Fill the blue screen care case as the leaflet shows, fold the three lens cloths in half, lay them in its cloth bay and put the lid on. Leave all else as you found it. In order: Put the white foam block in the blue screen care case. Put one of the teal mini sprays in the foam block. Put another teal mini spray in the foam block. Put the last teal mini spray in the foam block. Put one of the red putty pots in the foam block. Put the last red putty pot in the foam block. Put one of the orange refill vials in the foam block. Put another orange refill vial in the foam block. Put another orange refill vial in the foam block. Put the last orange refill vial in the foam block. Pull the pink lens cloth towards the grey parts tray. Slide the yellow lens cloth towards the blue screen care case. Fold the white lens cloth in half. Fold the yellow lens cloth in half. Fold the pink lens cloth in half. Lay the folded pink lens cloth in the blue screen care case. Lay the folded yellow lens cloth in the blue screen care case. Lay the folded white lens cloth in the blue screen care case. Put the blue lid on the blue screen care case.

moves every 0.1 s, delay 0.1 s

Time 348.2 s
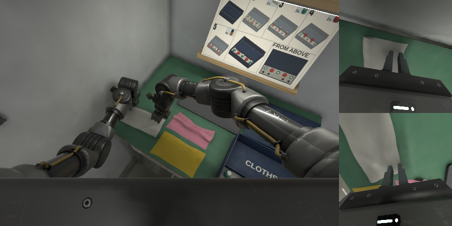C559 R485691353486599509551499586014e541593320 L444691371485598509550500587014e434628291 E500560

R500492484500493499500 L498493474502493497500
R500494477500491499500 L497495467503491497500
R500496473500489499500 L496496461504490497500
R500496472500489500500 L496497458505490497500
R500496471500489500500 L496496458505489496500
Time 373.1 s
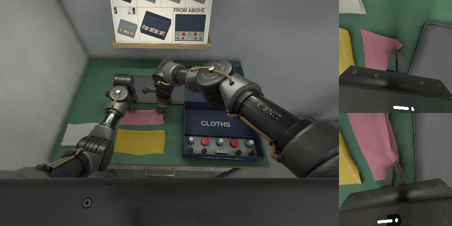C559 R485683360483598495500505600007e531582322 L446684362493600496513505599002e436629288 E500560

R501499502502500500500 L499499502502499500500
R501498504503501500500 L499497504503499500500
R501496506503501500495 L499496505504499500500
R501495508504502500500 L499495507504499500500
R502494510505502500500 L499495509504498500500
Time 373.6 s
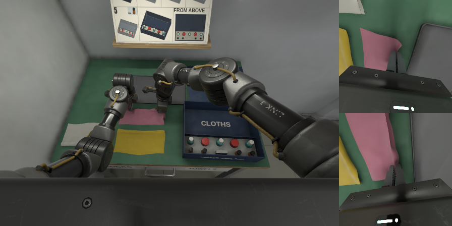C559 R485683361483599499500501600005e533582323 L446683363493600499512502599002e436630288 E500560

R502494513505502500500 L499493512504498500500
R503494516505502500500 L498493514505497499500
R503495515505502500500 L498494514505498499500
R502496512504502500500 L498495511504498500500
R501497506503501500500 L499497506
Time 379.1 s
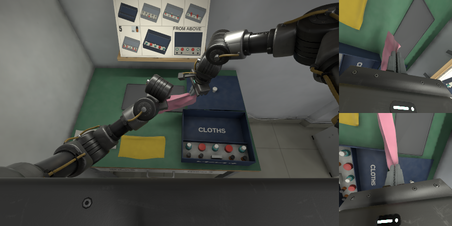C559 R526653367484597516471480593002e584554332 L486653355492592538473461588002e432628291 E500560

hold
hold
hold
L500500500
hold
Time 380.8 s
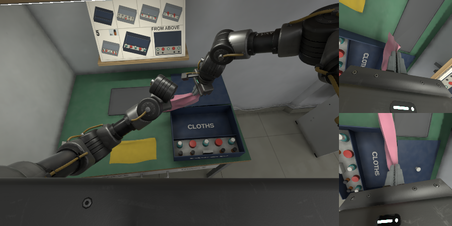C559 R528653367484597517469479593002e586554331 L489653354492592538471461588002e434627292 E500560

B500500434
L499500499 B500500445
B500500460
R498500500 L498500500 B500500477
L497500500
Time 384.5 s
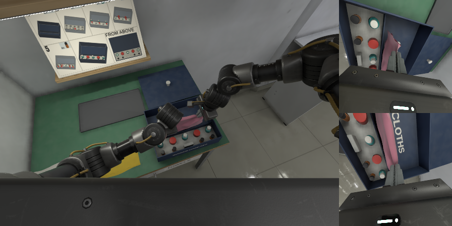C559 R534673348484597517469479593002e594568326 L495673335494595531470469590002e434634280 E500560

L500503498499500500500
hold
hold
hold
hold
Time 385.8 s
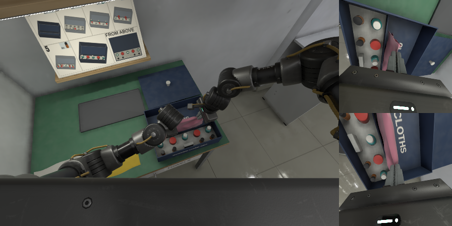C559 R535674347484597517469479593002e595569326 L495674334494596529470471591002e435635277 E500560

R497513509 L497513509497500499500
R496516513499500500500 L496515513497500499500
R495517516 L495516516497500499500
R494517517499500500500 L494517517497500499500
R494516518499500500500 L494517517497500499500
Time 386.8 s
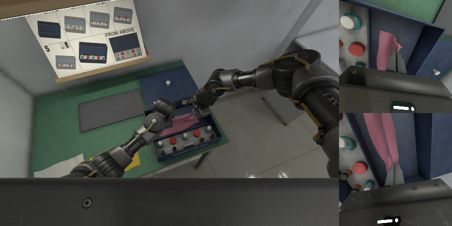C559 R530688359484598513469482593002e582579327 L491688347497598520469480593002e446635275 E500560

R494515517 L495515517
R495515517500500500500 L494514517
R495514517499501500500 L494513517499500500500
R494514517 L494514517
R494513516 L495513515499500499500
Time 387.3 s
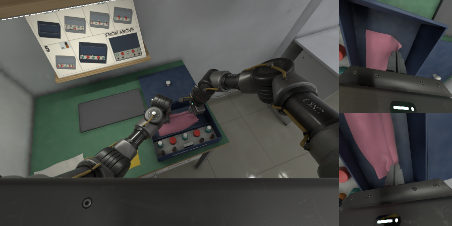C559 R528695368485598512469484594002e571586326 L489695355497598518469483593002e450632279 E500560

R495512513500500499500 L496511513e502493512
R497507508 L497507508e500496509
R499503503 L498502504500500500500
hold
hold
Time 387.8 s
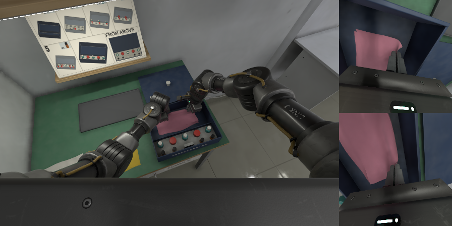C559 R526700373486598511469485594002e560591324 L487700360498599516469484594002e452630284 E500560

hold
hold
R499500502500500500512 L499501501500500500512
R499501503500500500514 L499502503500500500514
R498502504 L499502504
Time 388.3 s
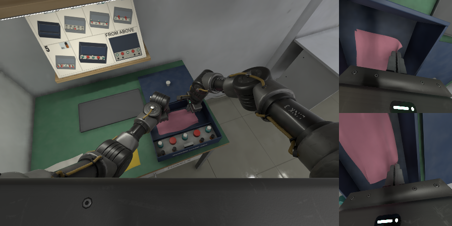C559 R526700373485598512469484594002e560591324 L487700360498599516469484594002e452630284 E500560

R498502504500500500506 L499502504500500500505
R499500503 L498500504
R499498502 L498497503
R500493501 L499492502
R500488501501500501500 L500489500501500500500
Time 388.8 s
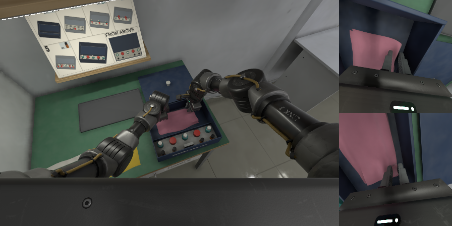C559 R525700375485598511469485594017e556592323 L486700362498599516469484594017e453629286 E500560

R501485500 L500485499
R501483498501500501504 L501484497502500501504
R502480494e522479509 L502479495502500501500
R503475492501500500503 L503476492502500501506
R503472489 L503473489503500501500
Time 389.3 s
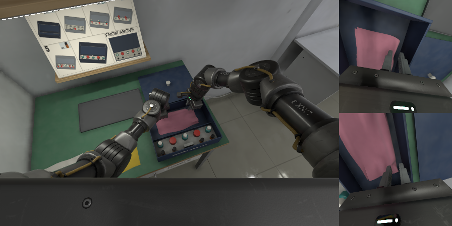C559 R526694374485598513470483594021e564585326 L486693361498598519469481593022e450630284 E500560

R503473488 L503474489503500501500
R503477491 L503478490
R502484494 L502484493501500501500
R501492497 L502492496
hold
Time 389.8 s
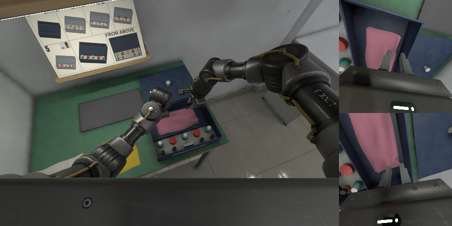C559 R527682370485598514469482594023e575576329 L488682357496597522469478592023e446633281 E500560

hold
hold
hold
R500499499
R500500499
R501504497499500500500 L502504497498500499500
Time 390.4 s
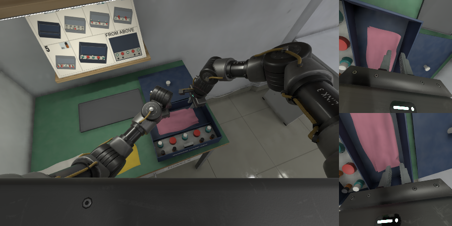C559 R527681370485598513469482594023e575575329 L488681357496597523470477592023e446632281 E500560

R502510494497500499496 L504510494496500499495
R504517489495500498500 L507517490494500498500
R505520487494500498500 L509520489493500498500
R504516489 L507515491495500498500e507500498
Le499500501
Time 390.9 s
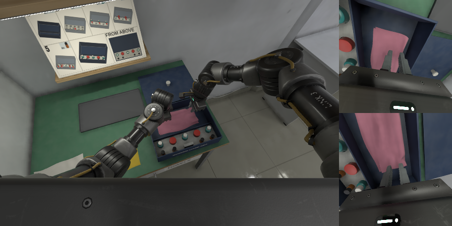C559 R529688366486599507469489594019e573579328 L491688353498599515469486594018e450632279 E500560

hold
Le496499504
R500499500500500500496 L500500500500500499497
R502506496498500499500 L502506497497500499500e500498505
R504516490496500498500 L508516491494500498500e508497504
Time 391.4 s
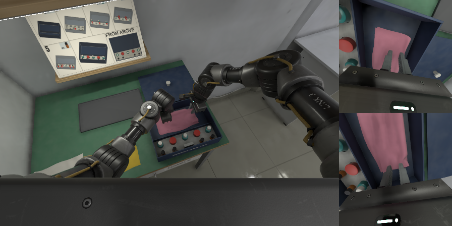C559 R529689365487599507469490595015e573580328 L491689353499599514469486594018e449632280 E500560

R504518488495500498500 L508517490493500498500e508497504
R502511493 L505511493e505498503
L501503498e500498504
R500504497499500500500 L502504498499500499500
R501510495498500500500 L503510496497500499500
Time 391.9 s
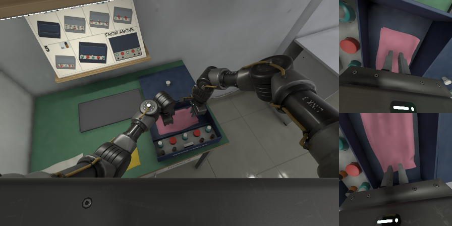C559 R530694362489599502469495595015e570583327 L493694350501600507469494595015e451631282 E500560

R502515494497500499500 L504515495496500499500
R502517496497500499500 L503516496496500499500
R501515498497500499500 L501515497497500499500
R501512499 L499512498
R500508500 L499509499
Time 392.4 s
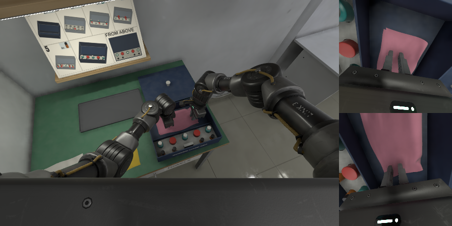C559 R531701360490599497469500595015e565588325 L495700348503600502469499595015e452630284 E500560

R500507499 L500507500
R500505499 L500505500
R500502500500500500497 L500503500
R500502500
L500501500500500499497
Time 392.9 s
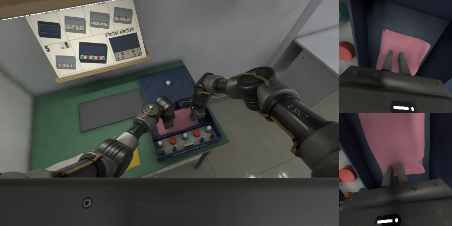C559 R531703360490599497469500595013e563591324 L495703348503600502469499595015e453629285 E500560

L500501500500500499496
L500501500500500500493
hold
L500501501500500500510
hold
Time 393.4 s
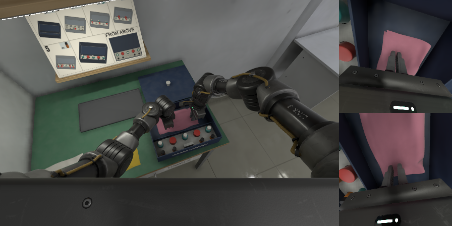C559 R531703360490599497469500595013e563591324 L495703348503600502469499595004e453629285 E500560

hold
hold
hold
R501502497 L501501498
R502502495 L501501496
R502502493500500500503 L502501494
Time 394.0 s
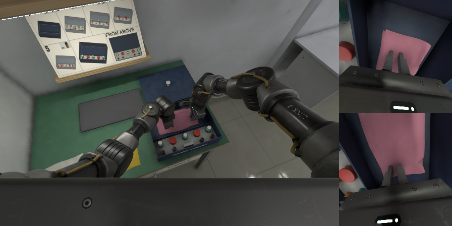C559 R531703360490599497469500595012e563591324 L495703348503600502469500595014e453629285 E500560

R503502491 L502501494
R503502491 L502501493e498501499
R503502491500500500497 L502501494e497501500
hold
hold
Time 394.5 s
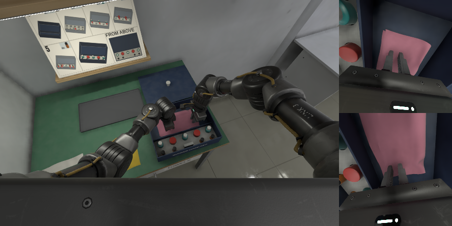C559 R532703357490599497469500595015e567590324 L496703345503600502469499595014e452630283 E500560

L500501499
hold
hold
hold
R501502499499500500503
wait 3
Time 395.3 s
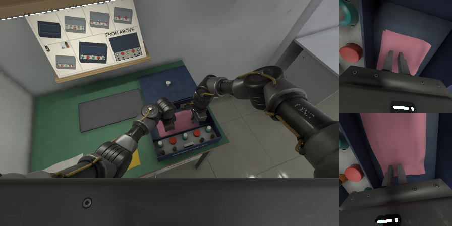C559 R532702356490599497469500595014e568590324 L496703345504600502469500595014e452631283 E500560

hold
R501497499 L500497500
R501493499 L500492500
R500488501 L499487501
R499484502501500500503e507485506 L498484501502500501503
R499479504502500500500 L496479502504500502500
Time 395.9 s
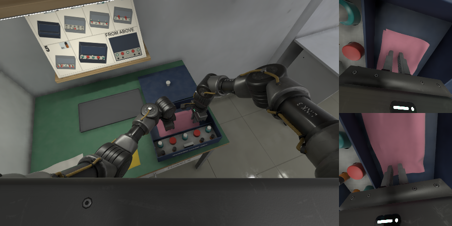C559 R532700356490599496469500595015e569588325 L496700345503600502469500595014e452631282 E500560

R499474505503500501506 L494475502505500502506
R499471506 L493471503506500502500
R499469507502500501500 L493469504506500502503
R498470507503500501500 L493471503506500502500
R498474506503500501503 L493474503505500502500e493504492
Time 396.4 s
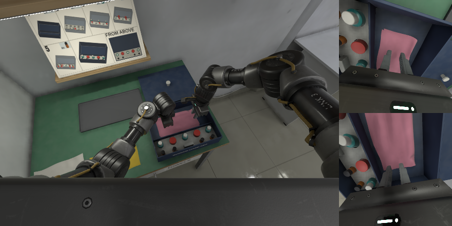C559 R532688358489599500469496595021e575579328 L493688346501600510469491595023e449633278 E500560

R499481504 L494480502504500502500e493504494
R499486503 L497486501503500501500
R500493501 L498493500
hold
L500500500
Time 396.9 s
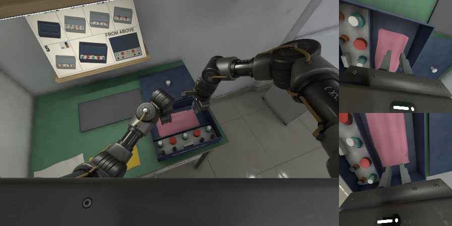C559 R531679360488599503469493595024e579573330 L491679347499599516469484594023e447635276 E500560

hold
hold
hold
B500500501
B500500510
B500500526
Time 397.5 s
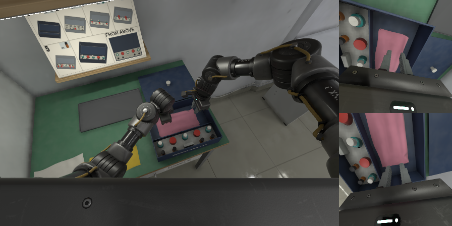C559 R531679360488599503469494595024e579573329 L491679347499599516469484594023e447635276 E500560

R498500500 L499500500 B500500545
R496500500501499500500 L497500500 B500500559
B500500566
B500500566
B500500558
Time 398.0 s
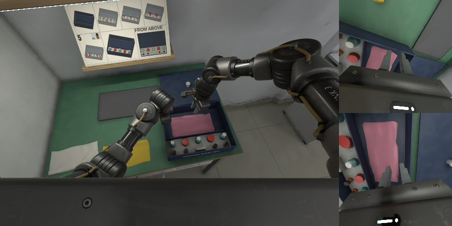C559 R531679360488599503468493595024e582573327 L491679347499599516469484594023e449635276 E500560

B500500546
R502499500 B500500527
hold
R503500500 L502500500
hold
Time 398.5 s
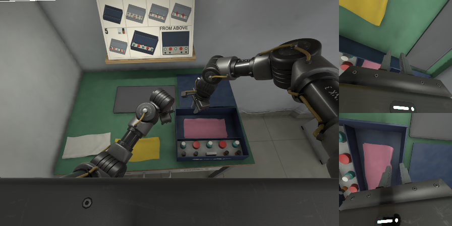C559 R531679360488599503468493595024e579573329 L491679347499599516469484594023e447635275 E500560

hold
hold
hold
R494500497 L494500498500501500500
R489500494500501500500 L488500496499501501503
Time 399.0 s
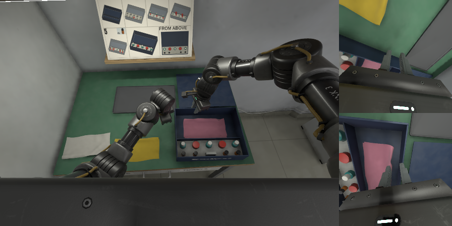C559 R531679360488599504469493595024e580573329 L491679347499599516469484594023e447635275 E500560

R480499490499502500500 L479500493499502501500
R473499487499503501503 L472500492499503501500
R464499482499504501500 L463501489498504501500
R458499479499504501504 L457501488497505502500
R454499477498504501500 L453501486497505502500
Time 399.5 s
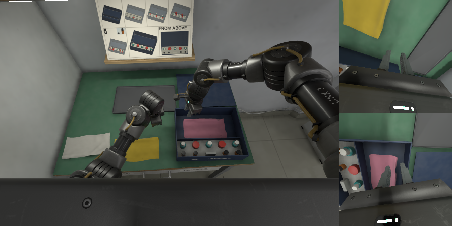C559 R520679355487599503473494596028e574574330 L478679343498599514474486595026e443637270 E500560

R454499477498505501500 L452500486498506502503
R454499477498505501500e466505499 L452501486498505502500
R455500477498505500504 L453501486497505503503
R457503478498505501500 L455504486497506503500
R459507477498505501503 L458508485497507503500
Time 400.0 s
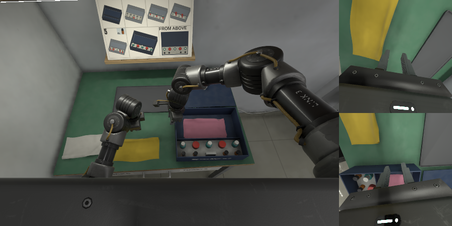C559 R498679344486599501480496598032e559578329 L456680337496599510483489598032e437641260 E500560

R463510477498505502500 L461511485496507502500e495504484
R464512477498506502500 L464513484496507502504e496503486
R470514481497505502500 L469514486496506502500e497502490
R476516484497504501500 L475515488495505502500e494501494
R482519488496504501500 L480517492494503501500e495500499
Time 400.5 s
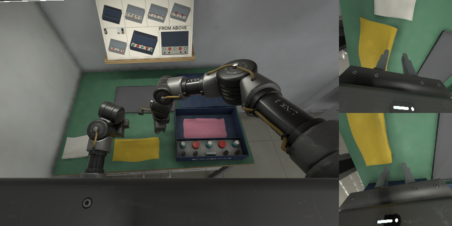C559 R481684334483599498489500599035e546585325 L439685330494600505494495600036e435642252 E500560

R487521490497503500500 L484518493494503500500
R491519493497502500500 L489516495495502500500
R493514494498501500500 L492512496496502500500
R497507497499501500500 L496506498
L498503499
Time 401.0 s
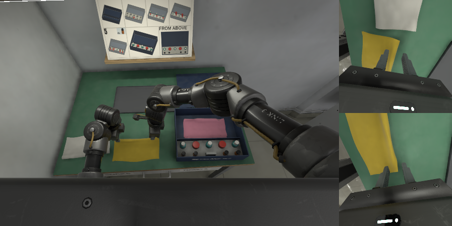C559 R476692330483598494493505600035e538591320 L433693327493600497498503600036e433642252 E500560

hold
R500500500
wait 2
R500505500 L500504500499500500500
R500510500 L500510501
R500515501 L500515501
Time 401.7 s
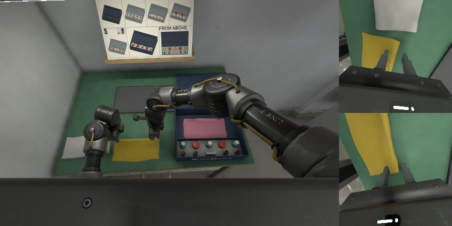C559 R476693330483598494493505600035e537592319 L432693327493600496498504600036e433642253 E500560

R500516502501500500500 L500517502
R500515501 L500516501
R500513500 L499513501
R500509500 L500510500
R500508500 L500508500
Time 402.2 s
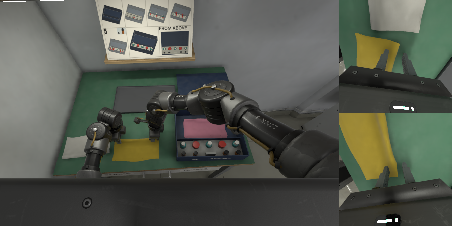C559 R476700330483598494493504600035e534596316 L432701328493600496498504600036e430642254 E500560

R500507500 L501507500500500500500
R500507500 L500507500
R500505500
L500502500
hold
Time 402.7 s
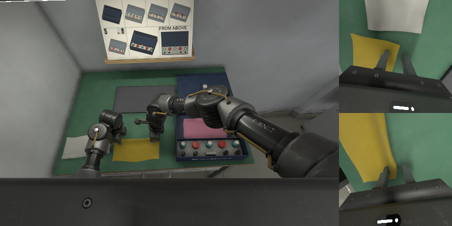C559 R475703330483598495493504600035e532598314 L432704328493600496498504600036e429642255 E500560

hold
R500501498500500500497 L500501498499500500495
R501501496500500500492 L500501496499500500490
R501501494 L500501495
R501501494499500500487 L500501494500500500495
